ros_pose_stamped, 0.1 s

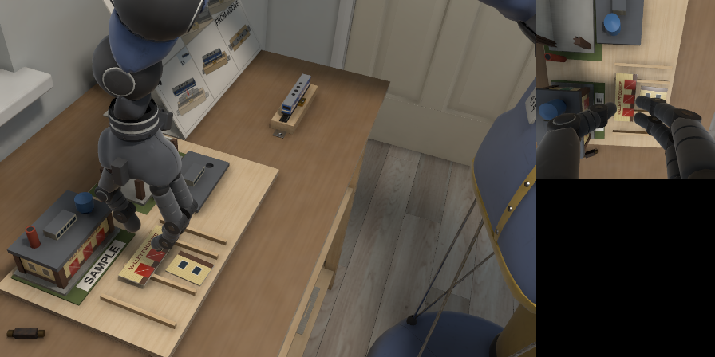R 732 149 85, 0 1 -100, -95 31 0, 29, tips 0 -26 176, 15 25 178, -15 25 178. Camera 562 670 667, 0 -74 -67, -100 -6 6
pose: {position: {x: 0.7316, y: 0.1492, z: 0.0854}, orientation: {x: -0.586, y: 0.810, z: 0.003, w: 0.004}}
gripper: {position: 0.0288}
thumb: {thumb_x: 0.0000, thumb_y: -0.0261, thumb_z: 0.1762}
index: {index_x: 0.0152, index_y: 0.0253, index_z: 0.1777}
middle: {middle_x: -0.0152, middle_y: 0.0252, middle_z: 0.1781}

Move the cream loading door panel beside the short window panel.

pose: {position: {x: 0.7314, y: 0.1491, z: 0.0824}, orientation: {x: -0.586, y: 0.810, z: 0.002, w: 0.003}}
gripper: {position: 0.0290}
thumb: {thumb_x: 0.0000, thumb_y: -0.0256, thumb_z: 0.1761}
index: {index_x: 0.0152, index_y: 0.0250, index_z: 0.1777}
middle: {middle_x: -0.0152, middle_y: 0.0257, middle_z: 0.1779}
